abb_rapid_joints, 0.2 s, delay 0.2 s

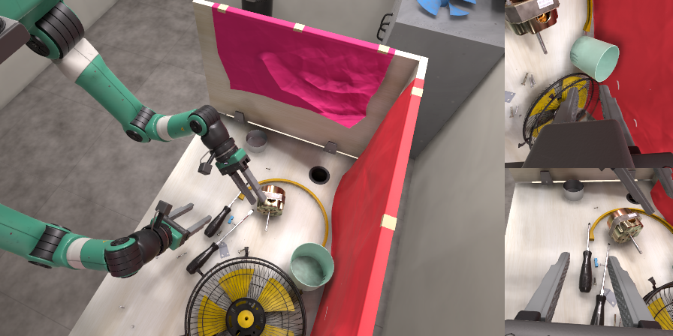R joints -10 20 101 -134 95 -53, 385 44 940, 16 76 -64, 98 -20 0, 50. L joints 3 19 106 -159 78 -87, 513 138 956, 71 -32 -62, 69 16 71, 28. Torso joints 281. Base. Camera 641 -186 1714, -20 46 -86, 92 39 0
T_ROB_R: MoveAbsJ [-9.9,19.5,101.5,-134.0,94.7,-53.1], vmax, fine, tool0;
T_ROB_R: g_MoveTo 50.0;
T_ROB_L: MoveAbsJ [2.9,18.7,106.4,-158.6,77.8,-87.2], vmax, fine, tool0;
T_ROB_L: g_MoveTo 27.6;
Set_torso [280.7];
Set_base [0.0,0.0,0.0];

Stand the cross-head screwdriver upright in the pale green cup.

T_ROB_R: MoveAbsJ [-9.9,19.4,101.1,-134.1,94.3,-53.5], vmax, fine, tool0;
T_ROB_L: MoveAbsJ [2.9,18.5,106.1,-158.6,77.4,-87.3], vmax, fine, tool0;
Set_torso [237.5];
